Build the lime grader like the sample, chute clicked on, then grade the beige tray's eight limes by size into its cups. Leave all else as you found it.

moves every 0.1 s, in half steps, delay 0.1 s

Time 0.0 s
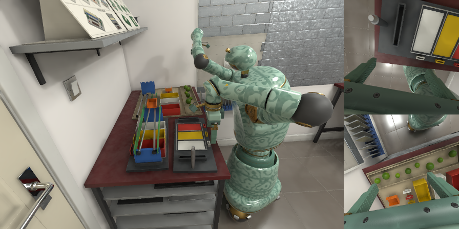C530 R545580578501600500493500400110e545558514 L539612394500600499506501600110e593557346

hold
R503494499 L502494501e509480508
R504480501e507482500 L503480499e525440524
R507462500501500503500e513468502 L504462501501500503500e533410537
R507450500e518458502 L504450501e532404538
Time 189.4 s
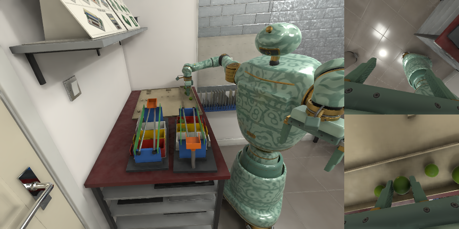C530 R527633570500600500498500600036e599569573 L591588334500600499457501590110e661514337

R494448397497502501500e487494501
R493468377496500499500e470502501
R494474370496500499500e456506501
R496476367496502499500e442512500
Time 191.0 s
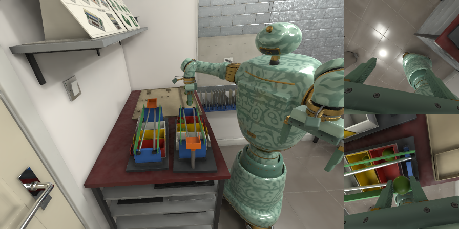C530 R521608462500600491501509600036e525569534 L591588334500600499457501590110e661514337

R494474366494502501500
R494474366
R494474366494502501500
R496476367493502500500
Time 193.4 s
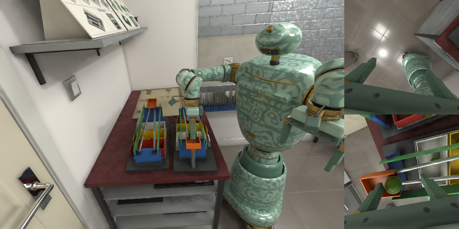C530 R518609396500598483503517598083e516568478 L591588334500600499457501590110e661514337

R504466548
R505452557502500501500
R518466570504500508500
R533490583507500514500
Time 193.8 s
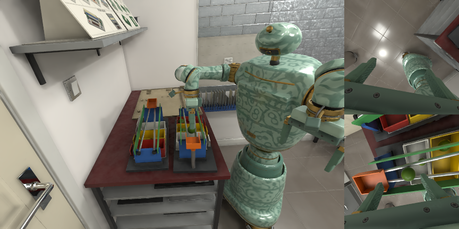C530 R519601408498599483503517598083e515564489 L591588334500600499457501590110e661514337

R541500590511502519500
R541500590511502519500
R535500574510500514500
R525500553508500510500
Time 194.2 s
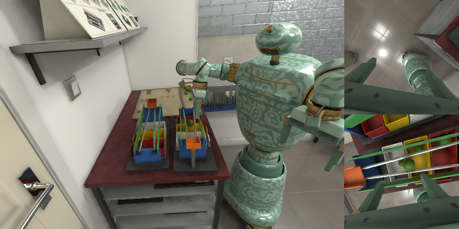C530 R527601427484598489502511599083e516560502 L591588334500600499457501590110e661514337

R513500528
hold
hold
hold
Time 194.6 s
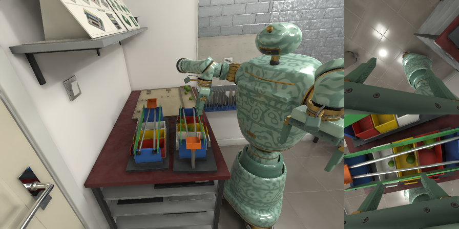C530 R530601432481598492502509600083e516560504 L591588334500600499457501590110e661514337

R492504526
R480510554501500498463
R469516585502500497500
R463520608503498495500
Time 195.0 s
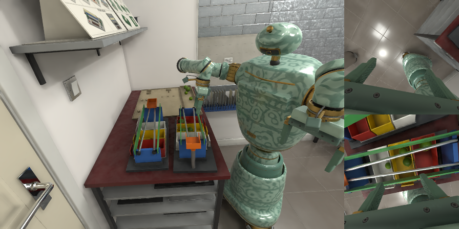C530 R525603443483598493502508600046e518562516 L591588334500600499457501590110e661514337

R465522619503498495500
R470524622503498495500
R477524624503498495500
R481524625503500495500
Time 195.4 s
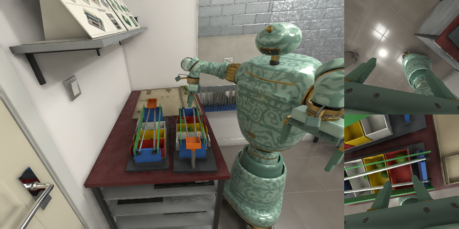C530 R519609469487599494500506600046e532567544 L591588334500600500457501590110e661514337

R487524626504500493500
R492524627504498493500
R499524627503498495500
R507524625503500495500
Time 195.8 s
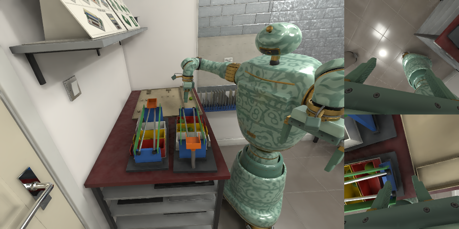C530 R517614497491600496500504600046e554571563 L591588334500600499457501590110e661514337

R513524627503500495500
R517524625503498495500e605508534
R523524627506498494500e603506526
R527522624505498496500e601500518
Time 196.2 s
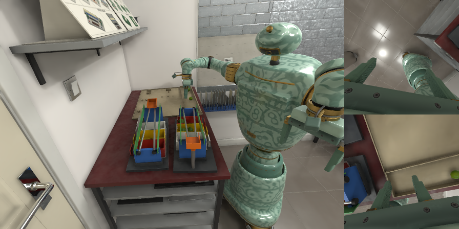C530 R520619521495600497499503600046e579573572 L591588334500600499457501590110e661514337

R534522622503500495500e593496509
R540524619503500495500e587494503
R540532609503498495500e573492499
R536542594503498495500e558496496
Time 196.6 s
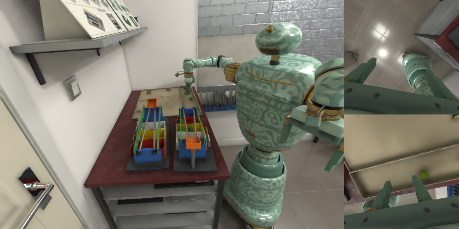C530 R528624548498600499498501600046e598572573 L591588334500600499457501590110e661514337

R523546559e529506496
R509546526
R503528507
R502508501
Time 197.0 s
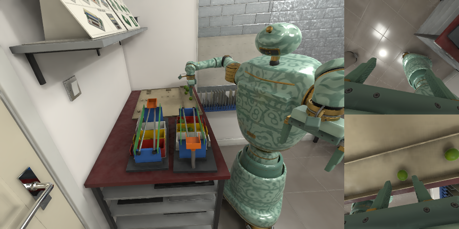C530 R532634558500600500497500600046e603574573 L591588334500600499457501590110e661514337

R500500500
hold
R500502500
R500520500
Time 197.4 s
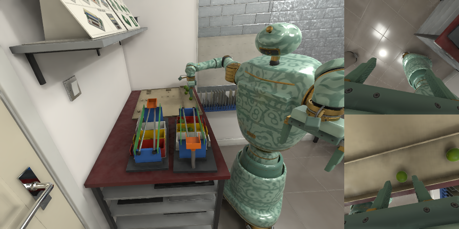C530 R532635558500600500498500600046e603574573 L591588334500600499457501590110e661514337

R500538500
R500544500
R500538500
R500522500
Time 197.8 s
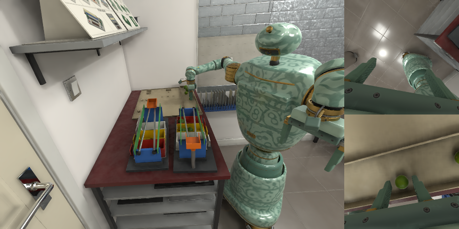C530 R532644559500600500498500600046e602576573 L591588334500600499457501590110e661514337

Re500508500
hold
R502498501500500500480
hold
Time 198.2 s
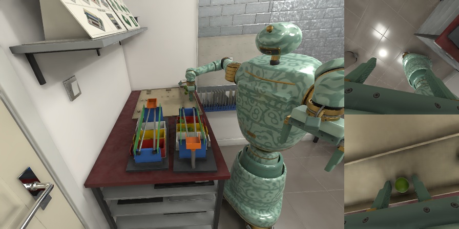C530 R532644559500600500498500600030e602577573 L591588334500600499457501590110e661514337

hold
hold
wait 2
R501470498500500500497
R500440493
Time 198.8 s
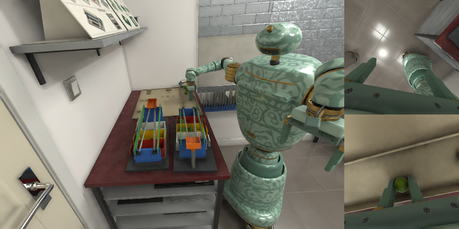C530 R532640558500600500498500600029e602576573 L591588334500600499457501590110e661514337

R497428462e492484502
R493428428498502499500e474492502
R492444398e454498503
R491464378496500499500e434506501
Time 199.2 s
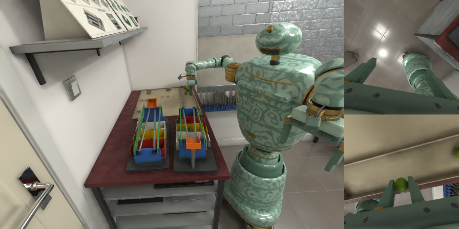C530 R531627544500600500498500600029e597574573 L591588334500600499457501590110e661514337

R491472371e416508499
R490474368496502499500e401506493
R490474368496502499500e387502484
R490472368494502498500e378498470
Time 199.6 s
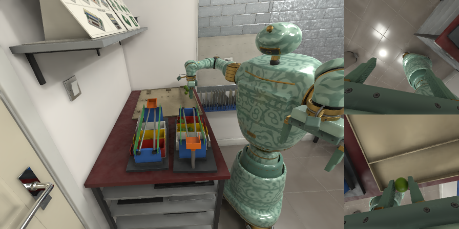C530 R528621512500600497499503600029e576575571 L591588334500600499457501590110e661514337

R490472368493502500500
R491472366
R491472366494500501500
R490472368
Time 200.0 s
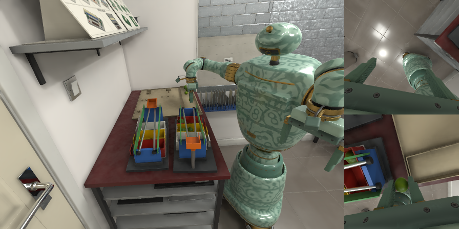C530 R526616487500600494500506600029e547570559 L591588334500600499457501590110e661514337

R490472368494502498500
R490472368
R491472366494502501500e418474382
R491472366494502501500e434474380
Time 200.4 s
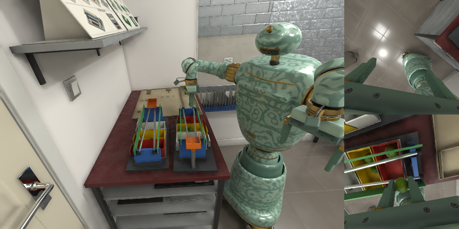C530 R524610458500600492501508600029e525565534 L591588334500600499457501590110e661514337

R490472368494502501500e447478378
R490472368494500501500e460484377
R491472366493500500500e474482378
R490472365493502500500
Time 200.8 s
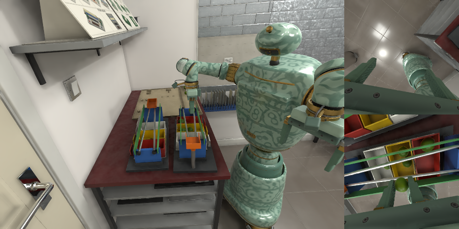C530 R522604429501599488502512599029e516560507 L591588334500600499457501590110e661514337

R490472365494502501500
R491472366494502501500
R490474368
R490480375493500503500
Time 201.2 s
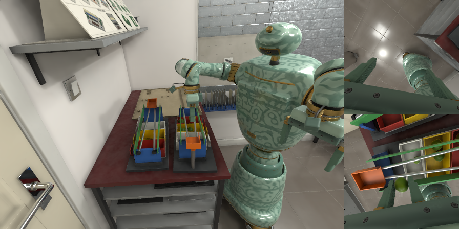C530 R519598400501599486503514599029e518556479 L591588334500600499457501590110e661514337

R493512403
R493546435496502502500
R496560466
R498556489
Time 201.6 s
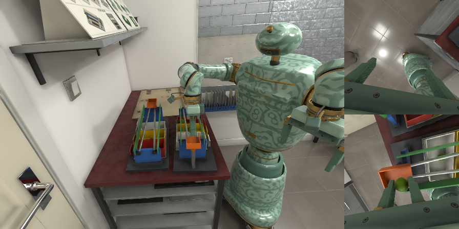C530 R518607384500599484504516599029e521560465 L591588334500600499457501590110e661514337

R501532498
R500510500
hold
hold
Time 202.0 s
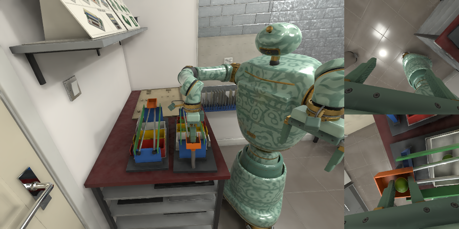C530 R518610384500599483504517599029e521563466 L591588334500600499457501590110e661514337

R502498508500500500540
R502498518500500500540
R501498530500500500540
R501500537500500500540
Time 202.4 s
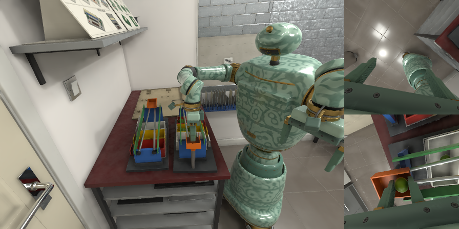C530 R518610388500599483504517599029e519563469 L591588334500600499457501590110e661514337

R501500542500500500540
R501498544500500500523
R503494546
R503486543
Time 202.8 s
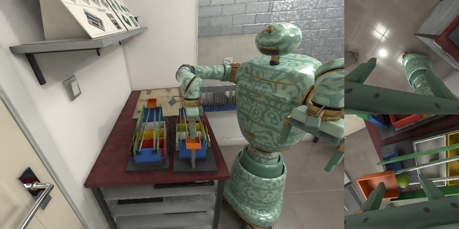C530 R518609399499599483504517598075e517563479 L591588334500600499457501590110e661514337

R502466547
R507450553502500501500
R529462546508500513500
R551480532513500523500
